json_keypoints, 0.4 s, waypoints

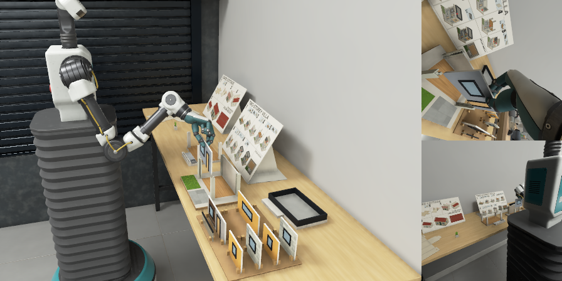R 479 -385 218, 5 -57 -82, 100 1 5, 0, tips 15 39 124, 24 54 125, 7 54 126, -10 43 56, -22 42 51. Base. Camera 111 -1671 788, 27 88 -38, 96 -29 0
{"arm": {"points": [473.4, -315.8, 316.6, 469.5, -384.7, 218.0, 489.4, -384.5, 219.0], "thumb": [15.4, 38.7, 124.2], "index": [24.3, 53.6, 125.3], "middle": [7.1, 53.6, 125.6], "ring": [-10.2, 42.8, 55.7], "little": [-22.1, 42.0, 51.1]}, "base": [0.0, 0.0, 0.000]}

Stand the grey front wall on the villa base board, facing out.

{"arm": {"points": [470.4, -314.9, 307.0, 468.6, -385.5, 209.5, 489.1, -384.8, 210.8], "thumb": [16.9, 54.7, 118.4], "index": [22.3, 46.1, 122.5], "middle": [5.4, 45.4, 121.4], "ring": [-10.5, 42.3, 56.2], "little": [-21.7, 42.1, 51.2]}}
